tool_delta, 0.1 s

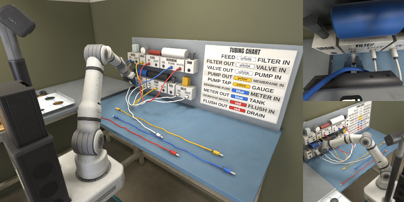R -139 438 1348, 38 80 46, 76 1 -65, 13. Camera 531, -1 40 92, 100 2 0

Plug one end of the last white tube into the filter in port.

R506500504500500500487
